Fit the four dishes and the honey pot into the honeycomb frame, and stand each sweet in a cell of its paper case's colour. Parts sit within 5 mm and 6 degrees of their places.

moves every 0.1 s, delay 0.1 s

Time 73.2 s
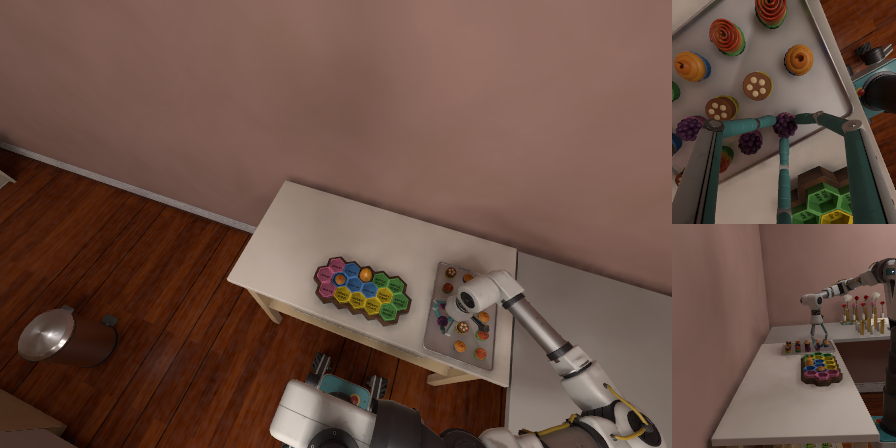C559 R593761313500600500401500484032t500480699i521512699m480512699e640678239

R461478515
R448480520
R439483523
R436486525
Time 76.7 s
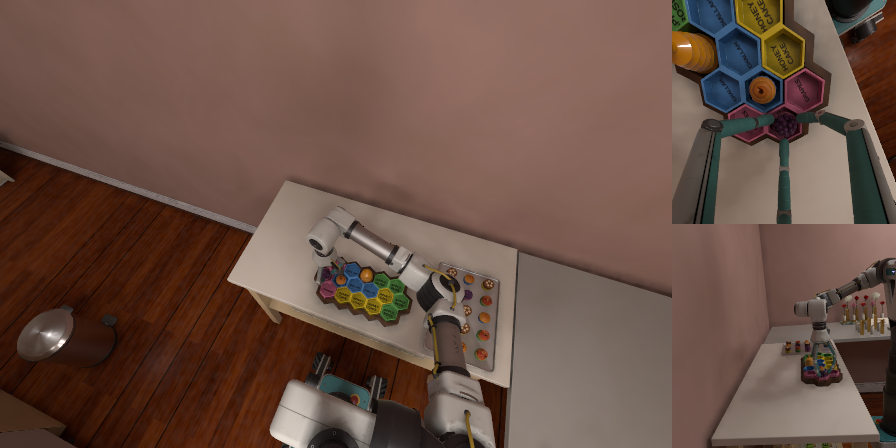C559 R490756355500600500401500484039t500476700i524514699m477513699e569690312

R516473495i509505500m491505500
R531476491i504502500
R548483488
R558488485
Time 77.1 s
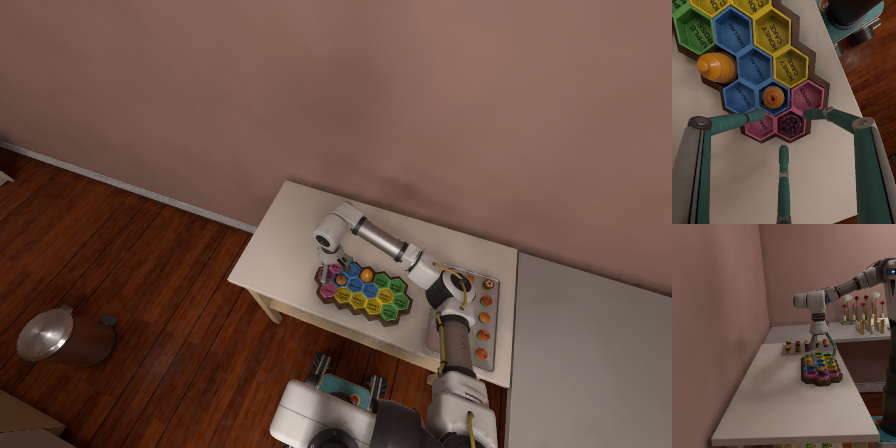C559 R498748353500600500401500484063t500462700i533519699m467519699e574686312

R563493483
R564495483
R564498483
R564498483499500499500
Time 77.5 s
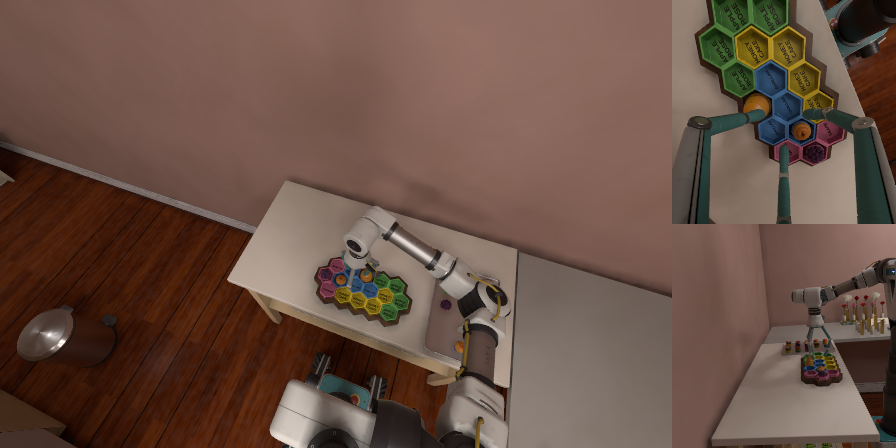C559 R519746348499600501401500484063t500462700i533519699m467519699e593685304

R564499483
R564499483
R564499483
R564499483
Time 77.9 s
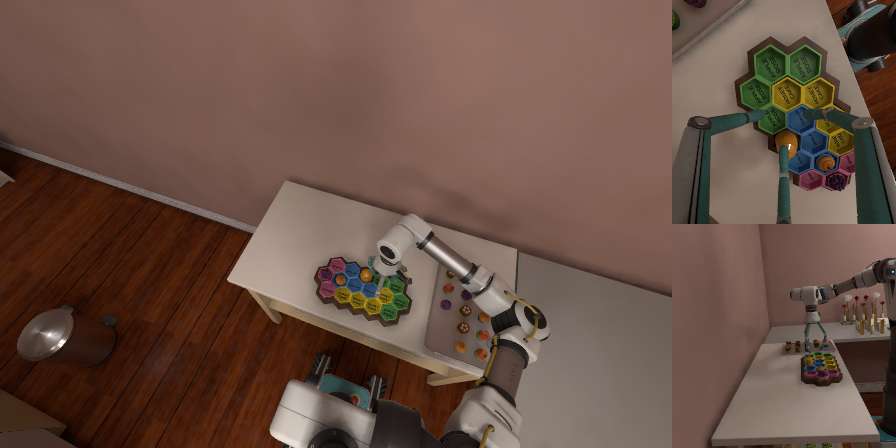C559 R545746342500600500401500484063t500462700i533519699m467519699e615684288

R564499483
R564499483
R564499483
R564501483
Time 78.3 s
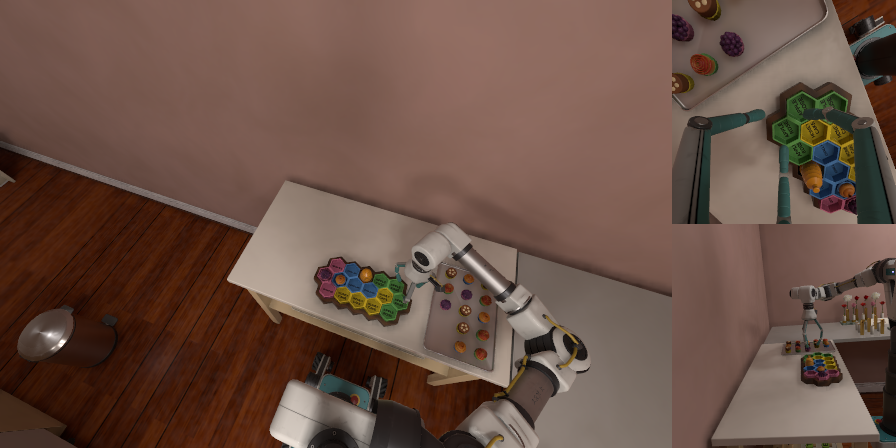C559 R565746337500600500401500484063t500462700i533519699m467519699e625682276

R564504483
R563508484
R557514485
R549519487
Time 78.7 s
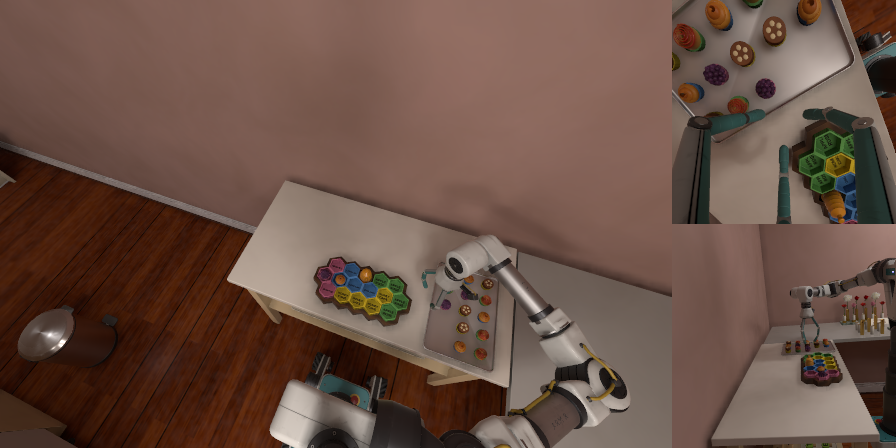C559 R590748331500600500401500484063t500462700i533519699m467519699e636678255

R532520491
R517518495
R505511498
hold
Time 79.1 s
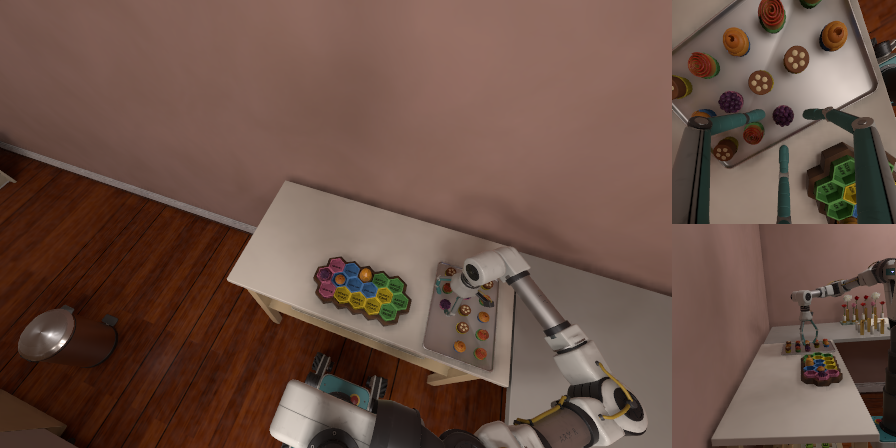C559 R598755328500600500401500484063t500462700i533519699m467519699e638679249

hold
hold
R499504499t500503500i498499500m502499500
R499509498t500505500i496498500m504498500
R499513498t500505500
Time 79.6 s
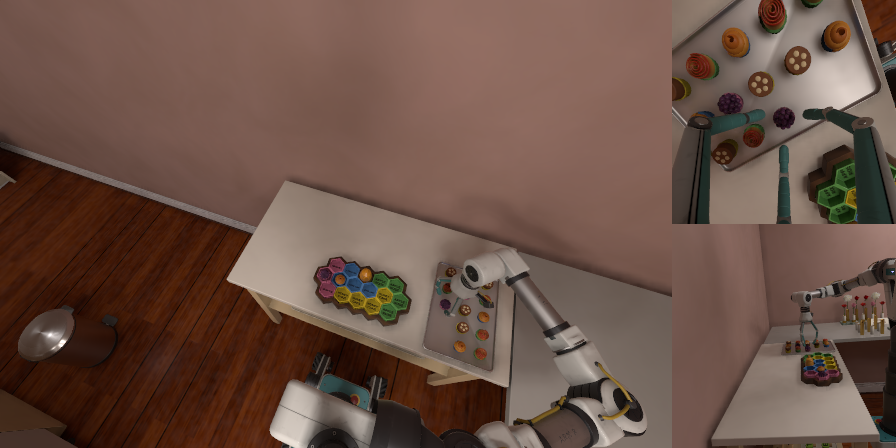C559 R598756328500600500401500484062t500463700i532519699m468519699e638679249

R499514499t500505500i496498500m504498500
R499512499t500505500i496498500m504498500
R499509499t500505500i496498500m504498500
R499504500t500505500i496498500m504498500
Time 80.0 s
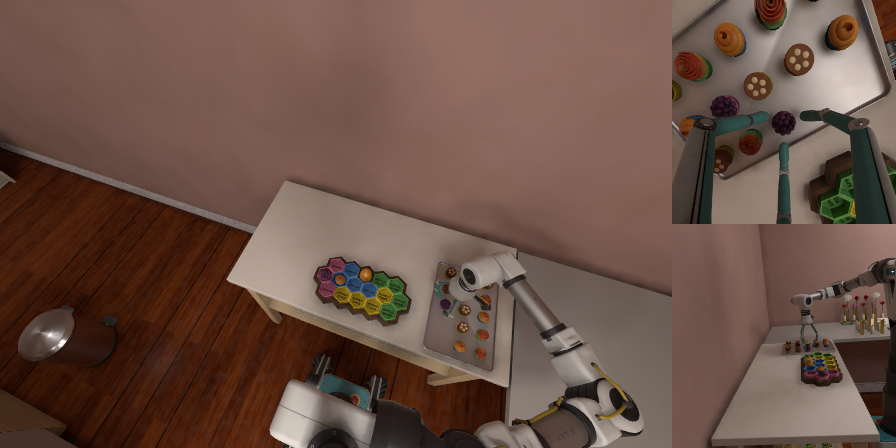C559 R599761328500600500401500484049t500470700i527516699m473516699e637681248

Rt500505500i496498500m504498500
Rt500505500i496498500m504498500
Rt500505500i496497500m504498500
Rt500505500i496497500m504498500
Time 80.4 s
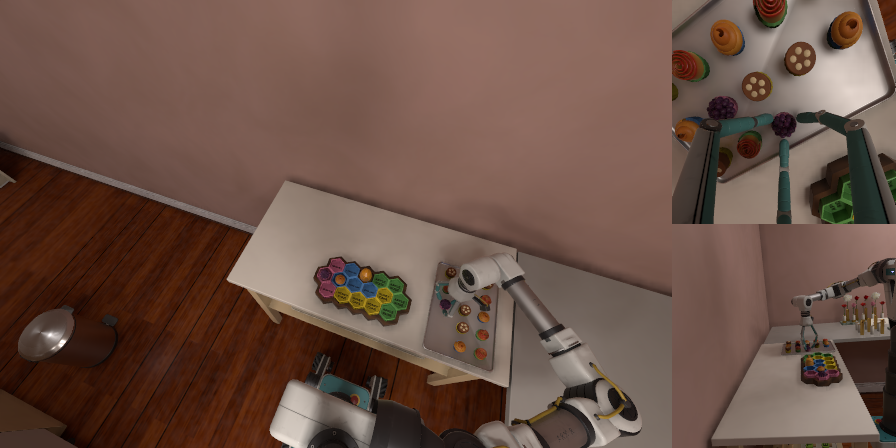C559 R599762328500600500401500484037t500477700i522513699m478513699e637681249

Rt500505500i496498500m503498500
Rt500501500i499500500m500499500
Rt500504498i495497498m505497498
Ri495496498
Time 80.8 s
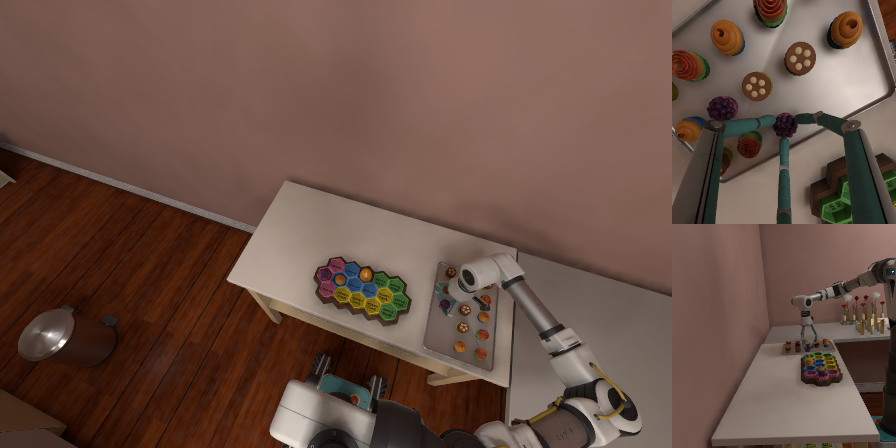C559 R599762328500600500401500484033t500479700i521513700m479512700e637681249

R499498499t500505498i494496498m506496498
R499495499t500505499m505497499
R497490500
R489484501
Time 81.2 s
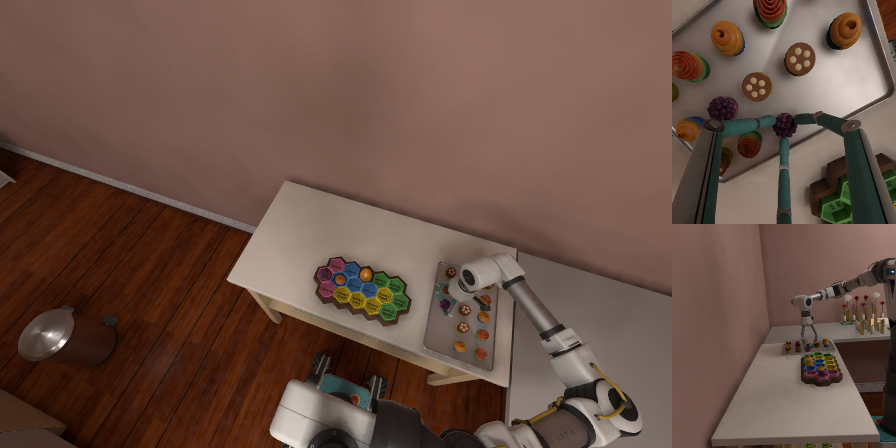C559 R599762328500600500401500484031t500480699i520512699m480512699e637681248

R477480502
R461479504e495498520
R447480506
R438483507
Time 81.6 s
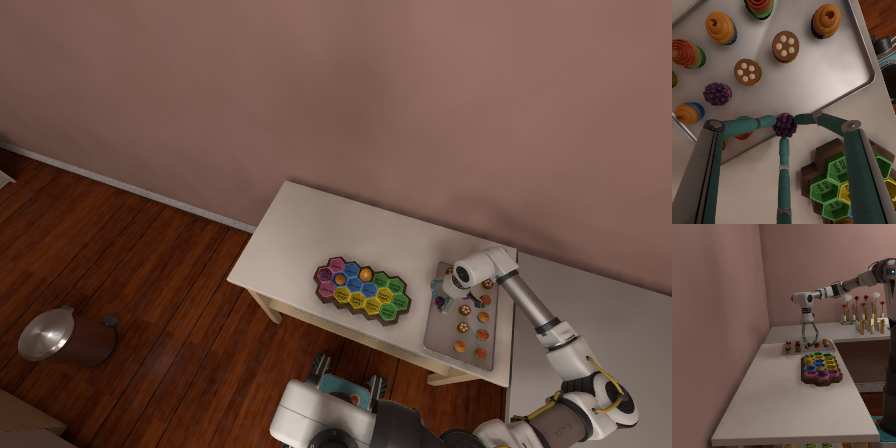C559 R590755329500600500401500484031t500480699i520512699m480512699e636680252

R434486508
R433489507
R432491507
R432492507
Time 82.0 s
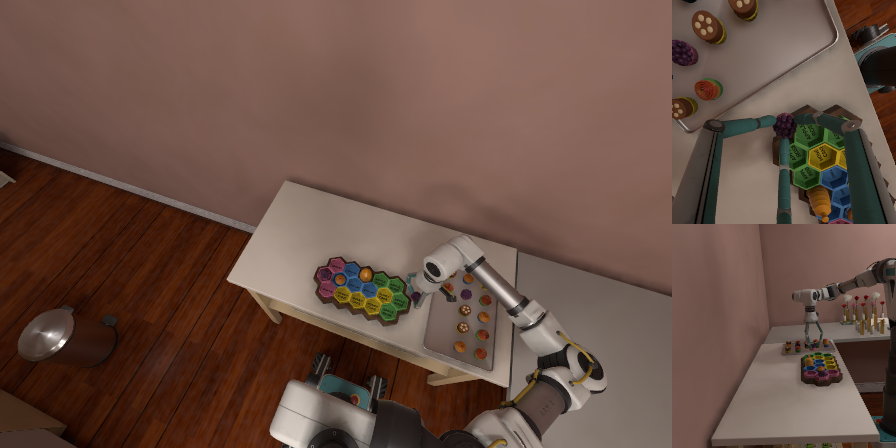C559 R568751332501600500401501484031t500480699i520512699m480512699e630683267

R432492508
R433491507
R433491507e462504542
R433491507
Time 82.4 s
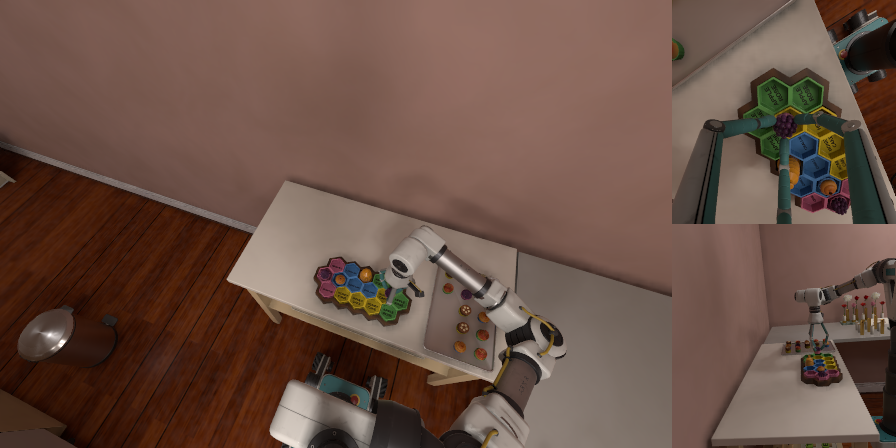C559 R544748334501600500401501484031t500480699i520512699m480512699e618686283

R433492508
R433493508
R433494507
R433496507501500501500m506497499
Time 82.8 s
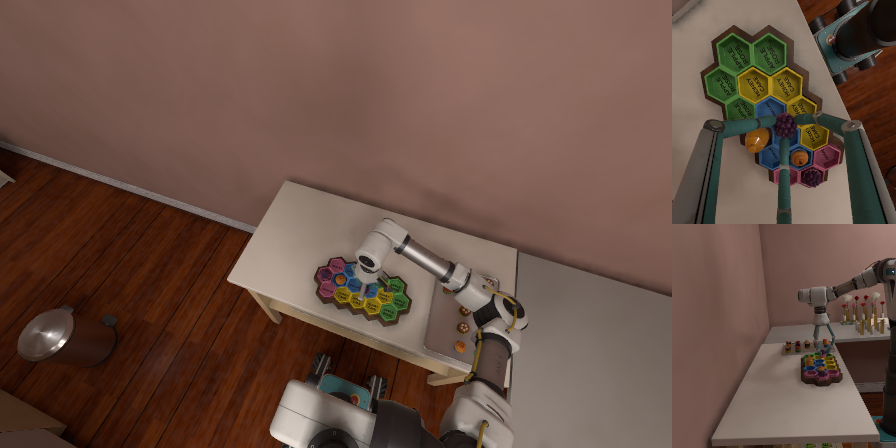C559 R522746337501600499401501484031t500480699i520512699m480512699e602687298

R434499507
R438506507
R445513506
R461522503
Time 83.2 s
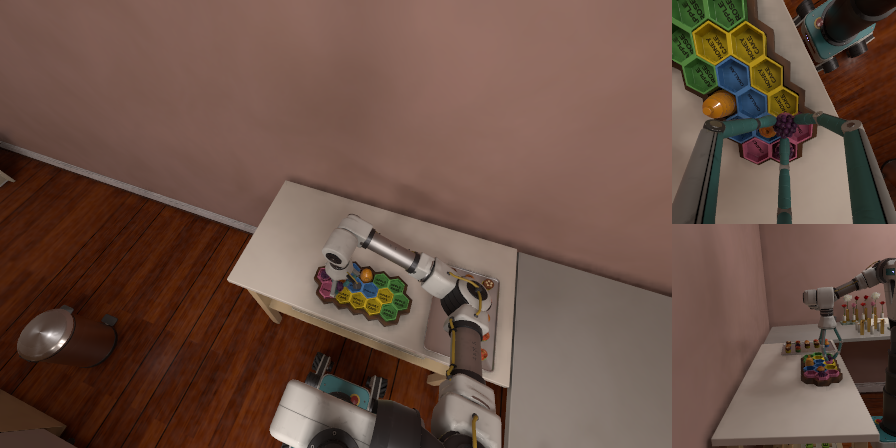C559 R498748340500600500401500484031t500480699i520512699m480512699e580689309

R478527501
R492525500
R498520500
R499513499
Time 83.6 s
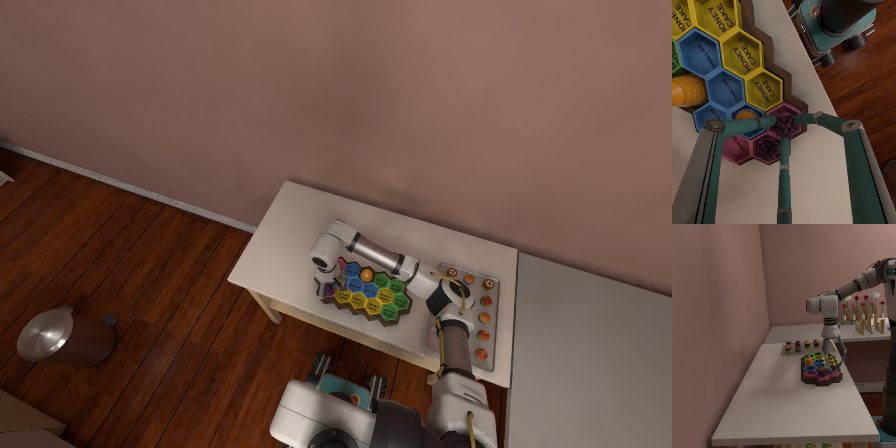C559 R493756341500600500401500484031t500480699i520512699m480512699e575693309

R499508499
hold
hold
hold
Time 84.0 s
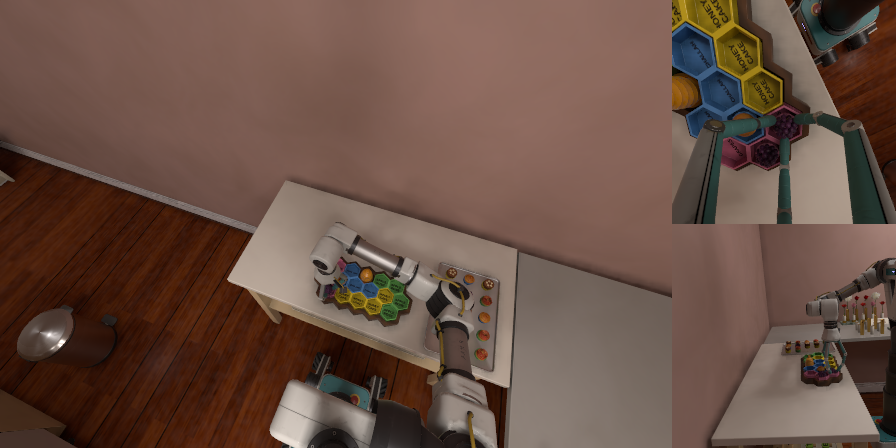C559 R493758341500600500401500484031t500480699i520512699m481512699e576694309

R499499500500500499500t500502500i497498499m503498499
Rt500499500i499500500m500499500
Ri501501500m499500500
R499498499t500498500i502501500m498501500
R499495499t500498500i502501500m498502500
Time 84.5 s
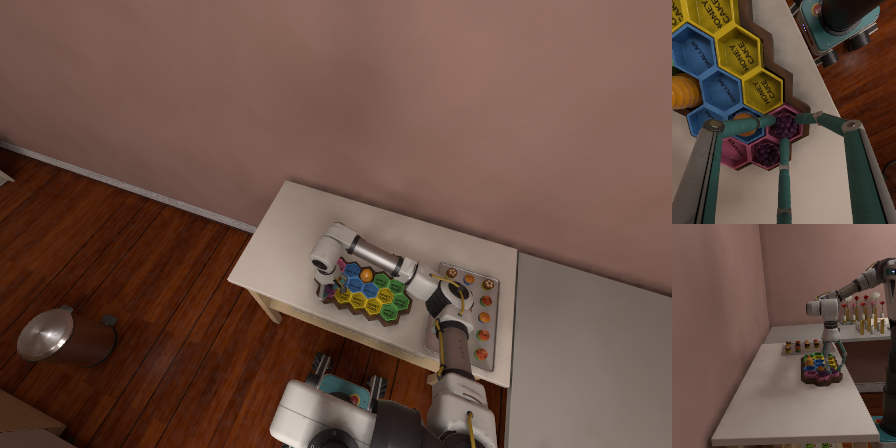C559 R493758341500600500401500484033t500479699i521512699m480512700e575694309

R499490499t500497500i503501500m498502500
R500481499t500491500i507504500m493504500
R503474499t500486500i511507500m489506500
R516473500t500488500i508505500m491504500
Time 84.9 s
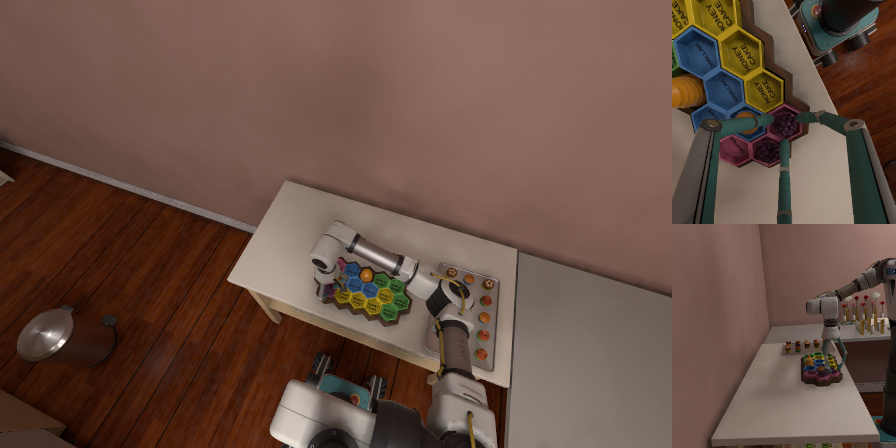C559 R493755341500600500401500484042t500475699i525514699m476515700e575692309

R532477501
R549483501t500498500
R560489500
R565493500
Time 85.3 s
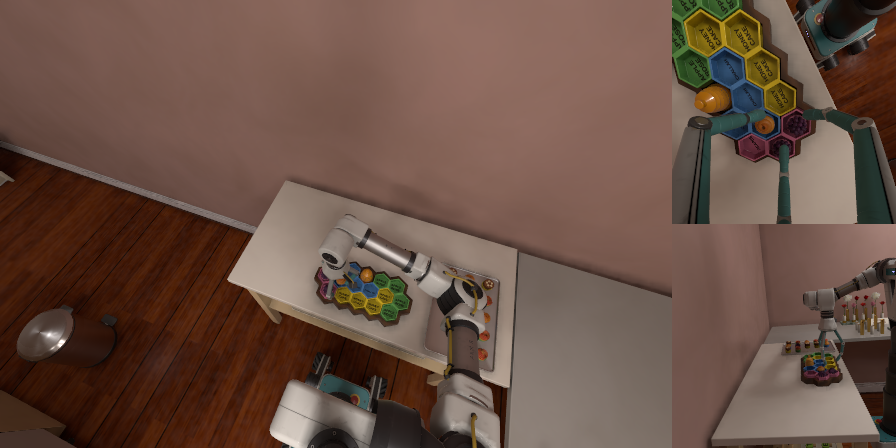C559 R503747341500600500401500484062t500463699i532519699m468519700e584689308

R566495500
R566497501
R566498501
R566499501
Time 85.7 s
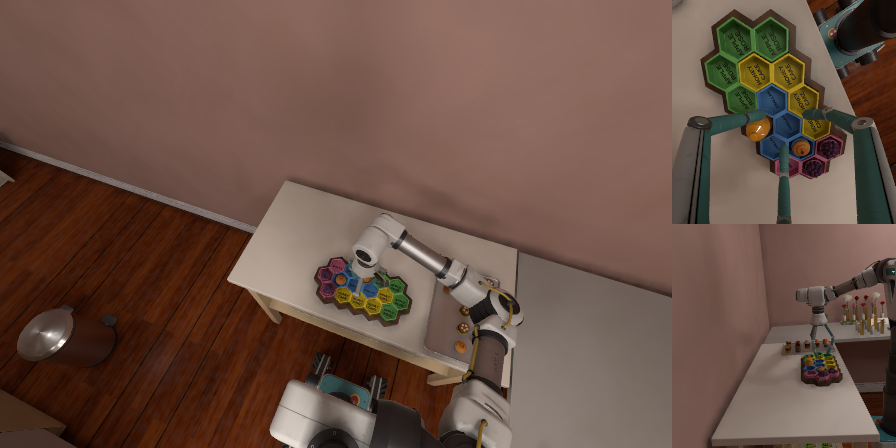C559 R525745341500600501401500484062t500463699i532519699m468519700e602686298

R566499501
R565499500
R565499500
R566499500
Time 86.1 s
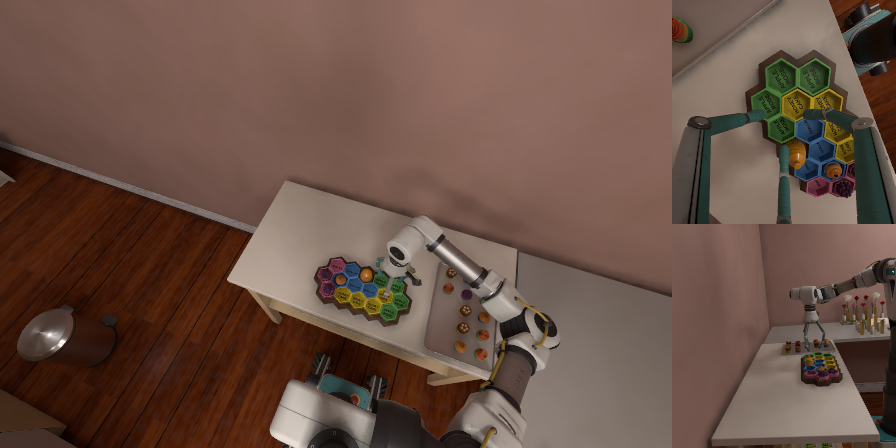C559 R549745342500600500401500484062t500463699i532519699m468519700e617684286

R566499501
R566500501
R566501501
R566504501
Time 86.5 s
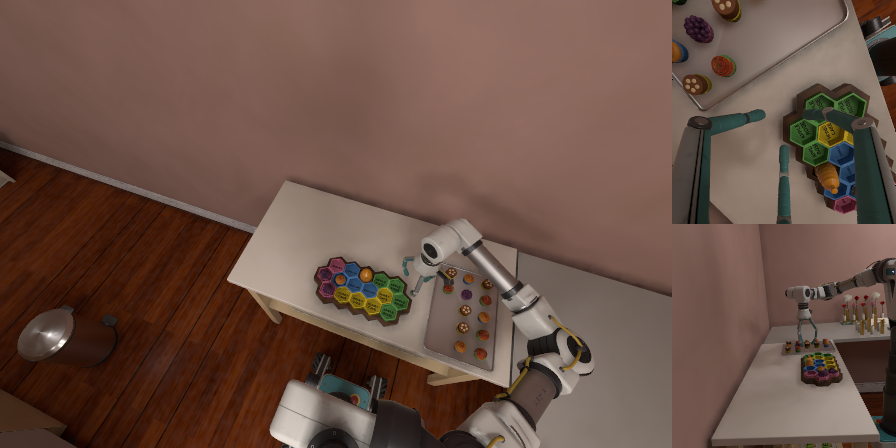C559 R575746342500600500401500484062t500463699i532519699m468519700e629680270

R565507501500500500500
R559514500
R550519500
R533520500
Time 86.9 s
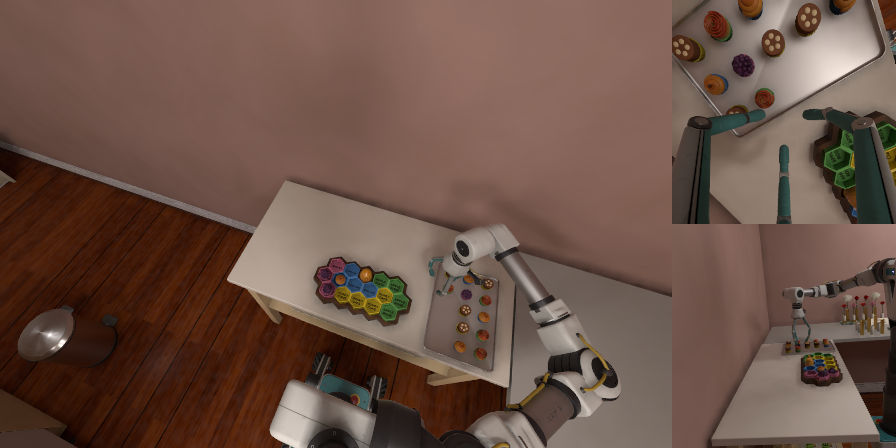C559 R595748343500600500401500484062t500463699i532519699m468519700e633678263

R517517500
R506511500
hold
hold
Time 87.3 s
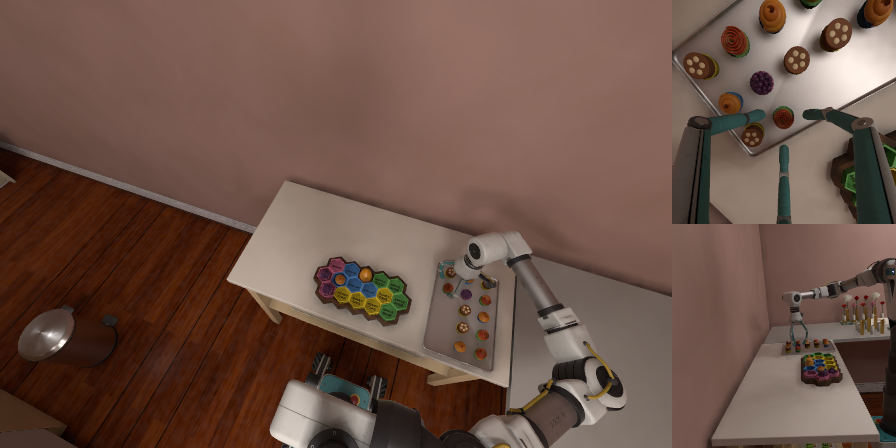C559 R604755343500600500401500484062t500463699i532519699m468519700e634680259

R498499499
hold
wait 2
R499504499t500505500i496497500m504497500
R499509498
